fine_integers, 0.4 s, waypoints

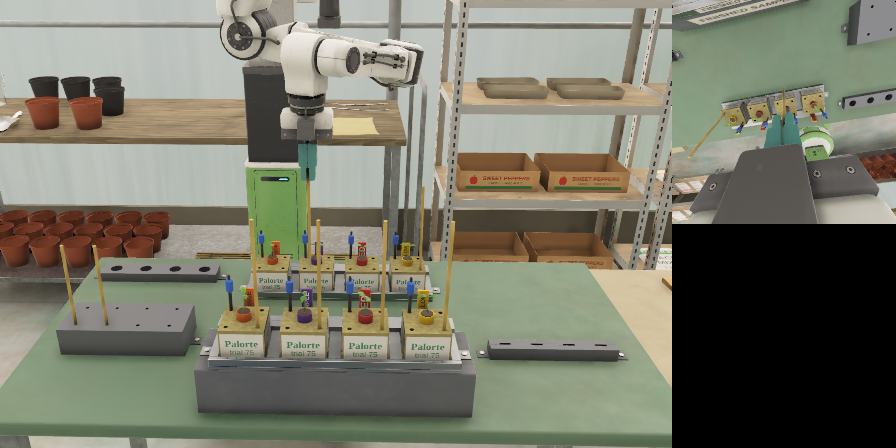R 725 166 315, 0 0 -100, 1 -100 0, 5. Base. Camera 1903 263 738, -91 -3 -41, -4 100 0
72498,16575,31478,31412,137,52,495,0,0,0

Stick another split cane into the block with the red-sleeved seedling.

66371,29577,27743,31450,151,27,0,-1,-17,0
